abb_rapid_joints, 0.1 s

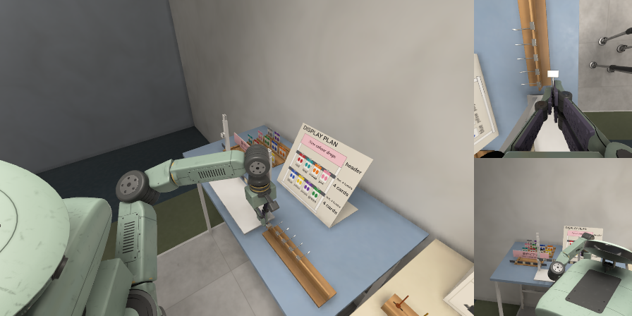R joints -99 111 72 106 63 96 61, 574 279 144, 7 -3 -100, -96 -28 -5, 1. Torso joints 601. Base. Camera 449 -167 747, 9 80 -60, 98 -16 -7
MoveAbsJ [-99.0,111.5,72.2,105.8,63.2,95.9,61.2], vmax, fine, tool0;
g_MoveTo 0.9;
Set_torso [601.2];
Set_base [0.0,0.0,0.0];

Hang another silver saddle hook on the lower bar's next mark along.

MoveAbsJ [-105.0,111.0,70.0,105.8,63.8,96.3,47.4], vmax, fine, tool0;
g_MoveTo 0.0;
Set_base [-0.2,0.2,0.0];
